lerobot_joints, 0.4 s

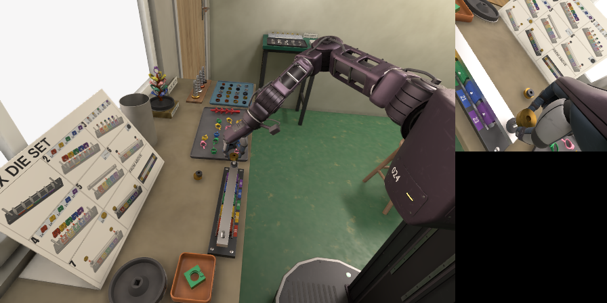R joints 103 65 -119 120 56 -44 51, 477 -204 88, 1 0 -100, 94 34 0, 13, tips 13 21 104, 12 56 105, 6 37 53, -8 34 48, -18 34 43. Torso joints 597. Camera 444 370 568, 7 -77 -63, -99 -12 3
{"j1.pos": 102.7, "j2.pos": 65.2, "j3.pos": -119.2, "j4.pos": 120.4, "j5.pos": 55.7, "j6.pos": -44.4, "j7.pos": 51.2, "grip.pos": 16, "thumb_x.pos": 13.0, "thumb_y.pos": 21.4, "thumb_z.pos": 104.3, "index_x.pos": 12.4, "index_y.pos": 56.0, "index_z.pos": 105.3, "middle_x.pos": 5.7, "middle_y.pos": 37.5, "middle_z.pos": 52.9, "ring_x.pos": -8.1, "ring_y.pos": 34.1, "ring_z.pos": 48.0, "little_x.pos": -18.0, "little_y.pos": 34.4, "little_z.pos": 43.3, "t1.pos": 596.9}

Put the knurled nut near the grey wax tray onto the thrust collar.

{"j1.pos": 102.1, "j2.pos": 64.9, "j3.pos": -119.4, "j4.pos": 120.4, "j5.pos": 55.0, "j6.pos": -44.4, "j7.pos": 52.0, "grip.pos": 0, "thumb_x.pos": 13.7, "thumb_y.pos": 33.6, "thumb_z.pos": 101.4, "index_x.pos": 14.9, "index_y.pos": 43.9, "index_z.pos": 102.1, "middle_x.pos": 5.7, "middle_y.pos": 37.6, "middle_z.pos": 52.9, "ring_x.pos": -8.2, "ring_y.pos": 34.2, "ring_z.pos": 47.7, "little_x.pos": -17.7, "little_y.pos": 34.5, "little_z.pos": 43.2, "t1.pos": 597.5}
